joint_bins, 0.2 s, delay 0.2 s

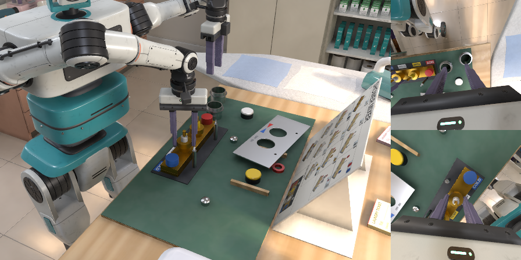R joints 116 -13 -115 88 -61 63 143, 346 121 71, 0 0 -100, -81 -59 0, 44. L joints 123 103 -96 134 104 -113 46, 244 407 171, 0 0 -100, -20 98 0, 56. Torso joints 390. Base. Camera 944 -594 762, -50 65 -57, 79 62 0

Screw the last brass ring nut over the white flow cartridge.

128 128 128 128 128 128 130 68 128 128 128 128 128 128 128 112 128 128 128 128
